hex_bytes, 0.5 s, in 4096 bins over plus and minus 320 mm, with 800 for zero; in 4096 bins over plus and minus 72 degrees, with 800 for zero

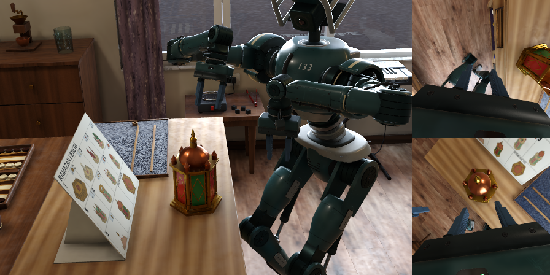R -13 576 1485, -22 91 -36, -87 -1 50, 60. L 187 683 1331, 0 100 0, -94 0 33, 40. Base. Camera 880, -1 42 91, 100 3 0

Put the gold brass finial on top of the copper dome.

6C27FB768800800800754800800800800800800A28800800800
